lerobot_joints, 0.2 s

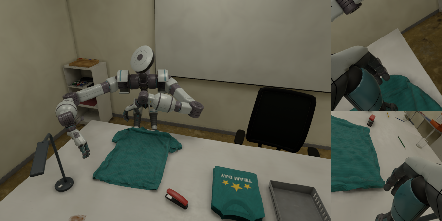R joints 113 58 -69 81 94 -64 -19, 868 -388 140, -1 0 -100, 78 63 -1, 55, tips 21 20 153, 30 96 154, 6 96 155. L joints 111 32 -70 127 94 -72 -11, 480 -91 159, 1 1 -100, 23 97 2, 55, tips 21 -20 153, 30 -96 155, 6 -96 155. Torso joints 291. Base. Camera 1942 80 1051, -87 7 -49, 7 100 1
{"right_j1.pos": 112.8, "right_j2.pos": 58.3, "right_j3.pos": -68.7, "right_j4.pos": 81.2, "right_j5.pos": 93.8, "right_j6.pos": -64.5, "right_j7.pos": -19.5, "right_grip.pos": 46, "right_thumb_x.pos": 21.5, "right_thumb_y.pos": 20.2, "right_thumb_z.pos": 153.0, "right_index_x.pos": 30.1, "right_index_y.pos": 95.7, "right_index_z.pos": 154.5, "right_middle_x.pos": 5.6, "right_middle_y.pos": 96.0, "right_middle_z.pos": 154.7, "left_j1.pos": 111.3, "left_j2.pos": 32.0, "left_j3.pos": -69.9, "left_j4.pos": 127.3, "left_j5.pos": 93.9, "left_j6.pos": -71.6, "left_j7.pos": -10.6, "left_grip.pos": 46, "left_thumb_x.pos": 21.4, "left_thumb_y.pos": -20.2, "left_thumb_z.pos": 153.0, "left_index_x.pos": 29.9, "left_index_y.pos": -95.7, "left_index_z.pos": 154.7, "left_middle_x.pos": 5.9, "left_middle_y.pos": -96.0, "left_middle_z.pos": 154.6, "t1.pos": 290.6, "forward.pos": 0.0, "left.pos": 0.0, "turn_left.pos": 0.0}

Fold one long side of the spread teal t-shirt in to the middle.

{"right_j1.pos": 112.7, "right_j2.pos": 56.3, "right_j3.pos": -68.3, "right_j4.pos": 78.0, "right_j5.pos": 93.3, "right_j6.pos": -64.1, "right_j7.pos": -20.8, "right_grip.pos": 46, "right_thumb_x.pos": 21.8, "right_thumb_y.pos": 20.8, "right_thumb_z.pos": 153.0, "right_index_x.pos": 30.1, "right_index_y.pos": 95.8, "right_index_z.pos": 154.5, "right_middle_x.pos": 5.7, "right_middle_y.pos": 96.1, "right_middle_z.pos": 154.7, "left_j1.pos": 111.2, "left_j2.pos": 27.1, "left_j3.pos": -70.8, "left_j4.pos": 125.1, "left_j5.pos": 93.3, "left_j6.pos": -71.7, "left_j7.pos": -11.9, "left_grip.pos": 46, "left_thumb_x.pos": 21.4, "left_thumb_y.pos": -20.0, "left_thumb_z.pos": 153.0, "left_index_x.pos": 29.9, "left_index_y.pos": -95.8, "left_index_z.pos": 154.7, "left_middle_x.pos": 6.0, "left_middle_y.pos": -96.0, "left_middle_z.pos": 154.6, "t1.pos": 290.7, "forward.pos": 0.0, "left.pos": 0.2, "turn_left.pos": 0.0}
